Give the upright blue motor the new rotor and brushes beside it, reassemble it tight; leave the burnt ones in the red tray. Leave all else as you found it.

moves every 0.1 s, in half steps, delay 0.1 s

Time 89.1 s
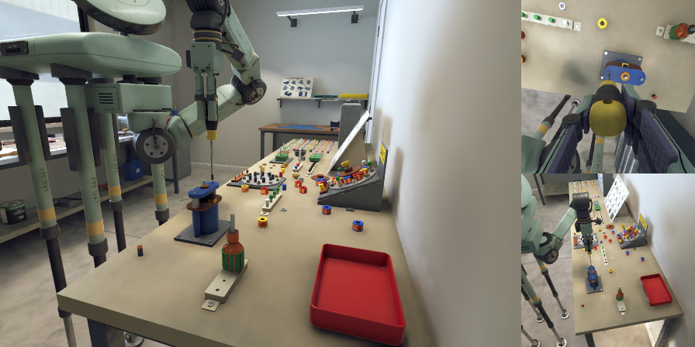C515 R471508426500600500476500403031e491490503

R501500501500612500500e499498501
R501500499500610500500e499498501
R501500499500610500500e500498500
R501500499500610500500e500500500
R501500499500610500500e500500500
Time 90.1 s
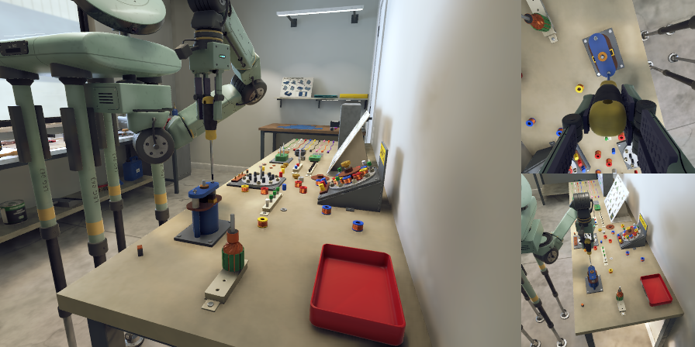C515 R472508426500600500428500570031e491491502

R499500499500612500500e501500499
R499500499500612500500e501500499
R499500499500610500500e500500500
R499500499500612500500e500500500
R499498499500612500500e500500500
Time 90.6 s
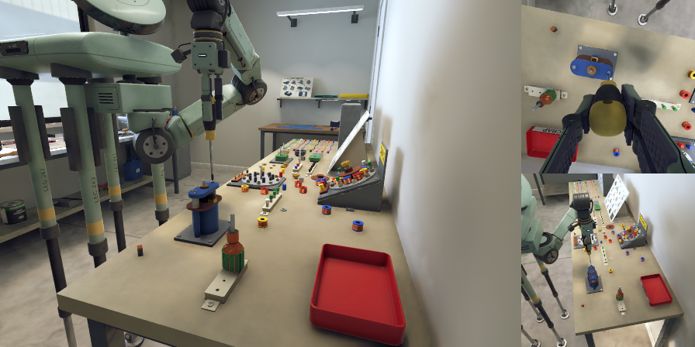C515 R471508425500600500524500597031e491491502

R497498500500612500500e500500500
R499500501500606500500e500500500
R499508501500578500500e504506499
R500514500500544500500e509512498
R500510500500518500500
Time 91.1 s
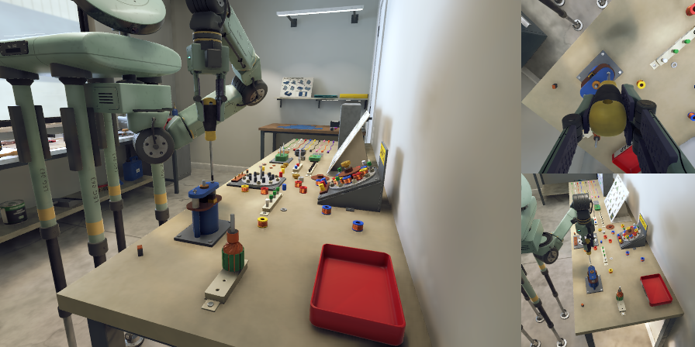C515 R471509425500600500590500544031e492491502

R500504500
hold
hold
R501504499500452500500
R503504500500404500500e441444542
R503504500500386500500e437442541
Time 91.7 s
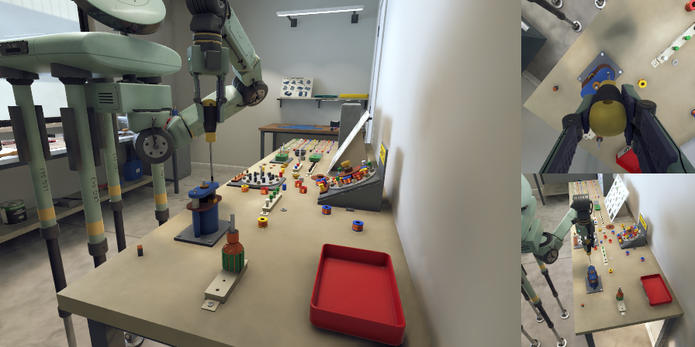C515 R471509425500600500586500551031e491490503

R503504500501384499500e465470521
R503504500501384499500e493494504
R501504501500384500500e500502503
R501504501500384500500e494496505
R501504501500384500500e494498505
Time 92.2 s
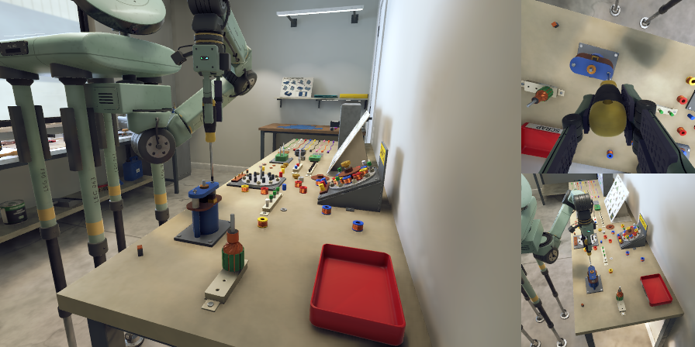C515 R472509426500600500496500600031e482483508

R501504501500384500500e500502503
R500504503500384500500e498500504
R499504501500382500500e497498506
R499504501500384500500e498502504
R499504501500382500500e503506500
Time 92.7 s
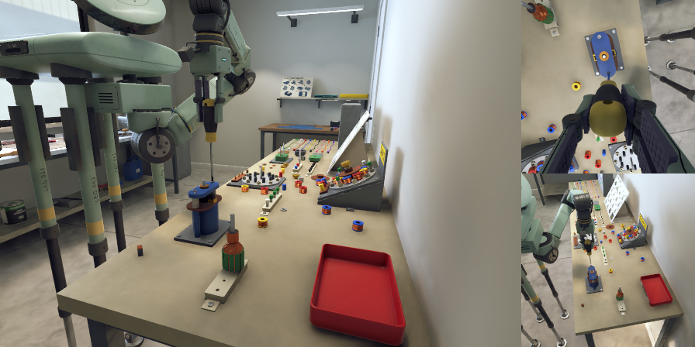C515 R472509426500600500410500544031e481482509

R499504501500384500500e506506500
R497504500500384500500e503504500
R497504500500384500500e494496503
R499504499500386500500e493496504
R499504499500382500500e499500501
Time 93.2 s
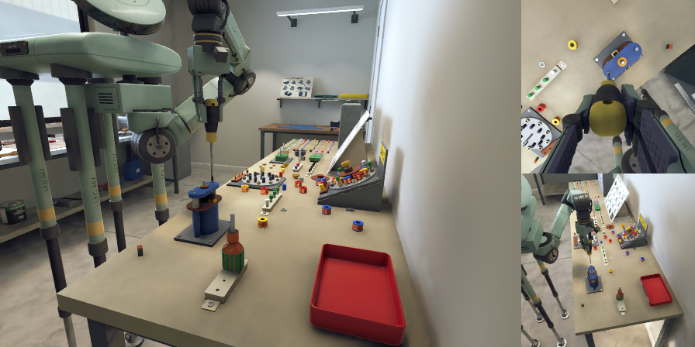C515 R471509426500600500419500441031e481482509

R499504499500382500500e503502500
R499504499500384500500e504504499
R499504499500384500500e506506497
R500504497500390500500e506504497
R500504497500418500500e507506496
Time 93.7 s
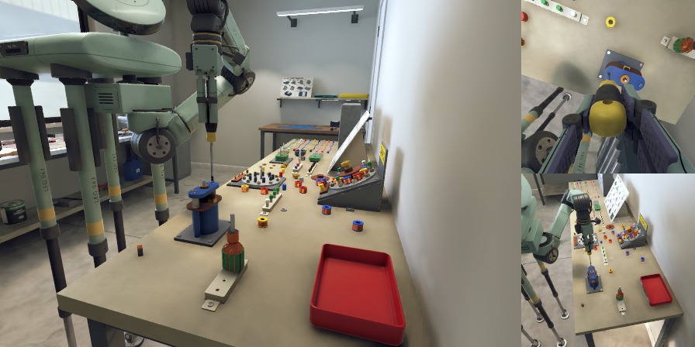C515 R471509426500600500514500401031e481482509

R500502497500458500500
R500496500500496500500
R501490501499528499500
R501490501499566499500
R501496501500596500500e553546466
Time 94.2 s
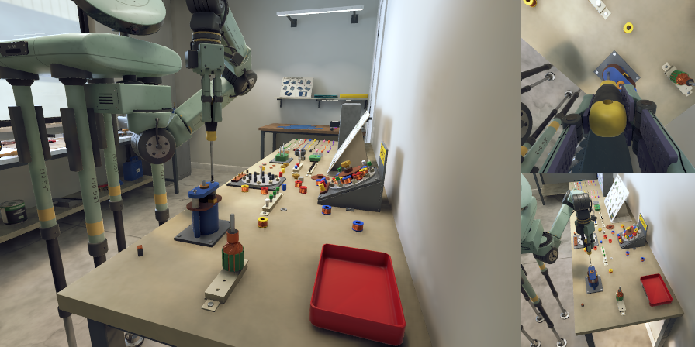C515 R471508426500600500540500408031e483484508

R501500501501608501500e540536472
R501500501501608499500e513512488
R501498501500610500500e501502499
R500500500500610500500e499498501
R503500500500610500500e499498501
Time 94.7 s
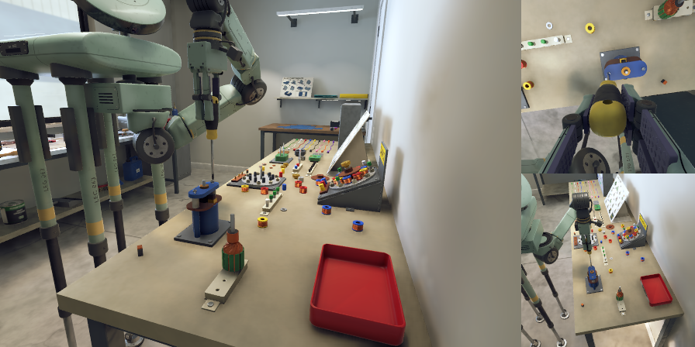C515 R471508426500600500446500416031e491491503

R503500500500608500500e499498501
R501500499500608500500e499500501
R501500499500610500500e499500501
R501498499500610500500e500500500
R501498499500612500500e500498500
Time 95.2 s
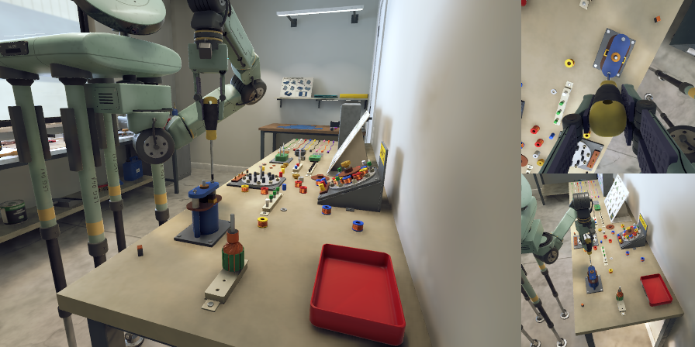C515 R472508426500600500400500504031e491491503

R501500499500610500500e500500500
R501500499500610500500e500500500
R500500497500612500500e501500499
R499500499500610500500e501500499
R499500499500612500500e501500499
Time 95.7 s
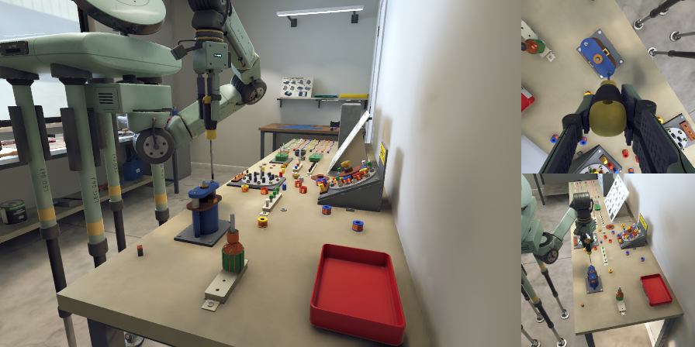C515 R472508426500600500453500588031e491490502

R499500499500614500500e500500497
R499500499500610500500e500500497
R499500499500608500500e500498497
R497498500500610500500e500498500
R497500500500604500500e501500499
